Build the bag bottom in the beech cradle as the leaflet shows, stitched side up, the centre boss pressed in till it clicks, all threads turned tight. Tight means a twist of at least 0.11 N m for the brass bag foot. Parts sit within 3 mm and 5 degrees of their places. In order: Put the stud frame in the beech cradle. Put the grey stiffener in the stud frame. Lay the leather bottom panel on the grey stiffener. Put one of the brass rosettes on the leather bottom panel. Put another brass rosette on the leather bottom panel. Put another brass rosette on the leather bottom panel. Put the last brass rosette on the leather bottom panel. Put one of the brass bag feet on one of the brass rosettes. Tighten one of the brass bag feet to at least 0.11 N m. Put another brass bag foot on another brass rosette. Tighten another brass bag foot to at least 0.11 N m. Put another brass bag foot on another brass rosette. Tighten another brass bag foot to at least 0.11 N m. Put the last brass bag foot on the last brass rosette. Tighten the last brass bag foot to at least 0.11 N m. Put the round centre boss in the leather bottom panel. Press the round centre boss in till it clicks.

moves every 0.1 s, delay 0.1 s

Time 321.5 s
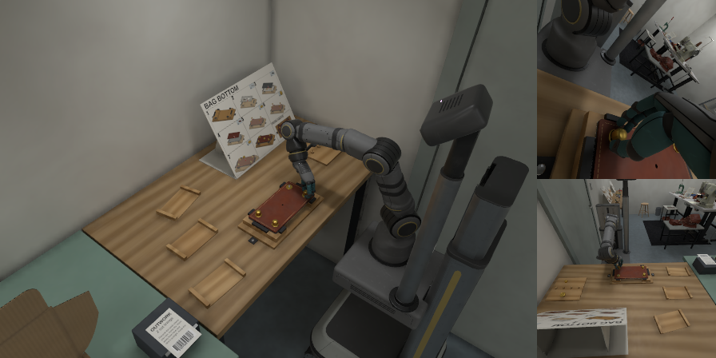C541 R534740510500600500535500407020t513523605i520556606m506556606e582683485

R500500501500504500500t500505500i500493500
R500499501499505500500t500499500i500493500m500494500
R500499501499508500500t500502499i500497499m500499499
R500500501500513500500t501508498i499496498m500497498
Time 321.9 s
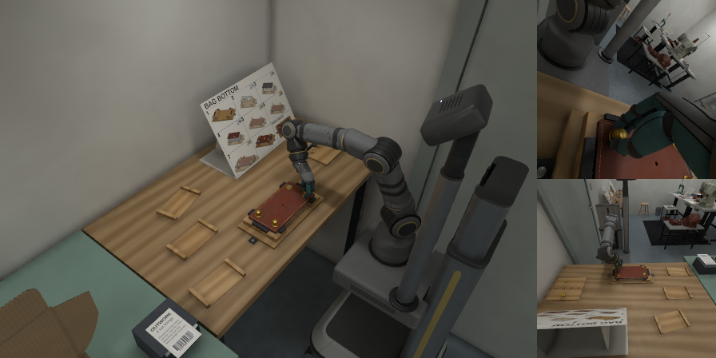C541 R534740510500600500531500405013t513524605i521549607m506550606e582682485

R500500501500525500500t501514496i498495497m499495497
R500500501500537500500t502516495i498493497m499493497
R500499501500552501500t502514496
R500499501500562501500
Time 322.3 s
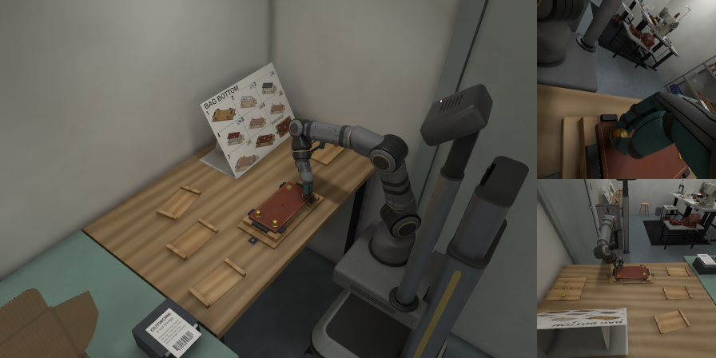C541 R534740510501600500509500400010t512527604i520548605m505551605e587681486

R501499500500569500500i499492497
R501499501499572500500
R500499501499573500500
R500499501500573501500
